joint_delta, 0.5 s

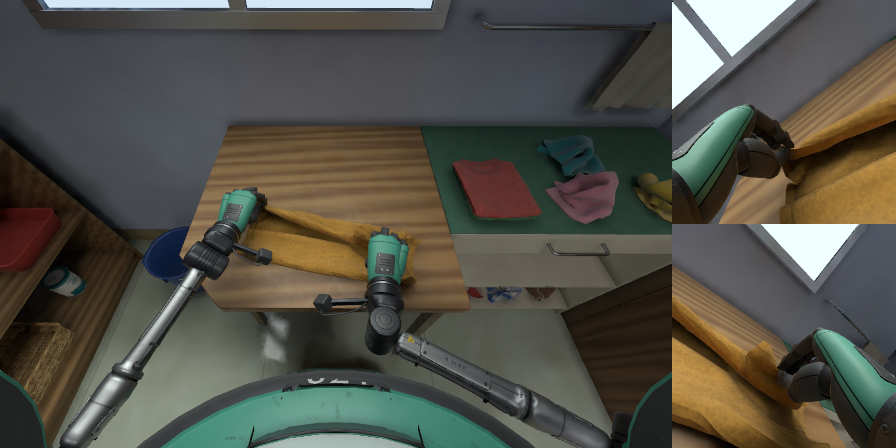R joints 3 32 -59 113 -62 -70 90, 408 -91 835, 63 -10 -77, 76 -13 64, 0, tips 14 49 121, 18 59 126, 4 56 125, -13 50 122, -28 53 110. L joints -5 22 -14 99 -16 -11 36, 530 193 824, 62 -11 -78, -76 14 -63, 0, tips 13 -49 121, 22 -57 126, 3 -57 125, -13 -50 122, -27 -52 109. Torso joints 316. Base. Head 0 52. Camera 99 0 1361, 57 0 -82, 0 -100 0

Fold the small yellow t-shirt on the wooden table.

R499500499494495502508500t505523487i502478491m501492496r500500500l500500500 L496489506495491512497500t506476486i498521491m501511495r500500500l500500500 E501500
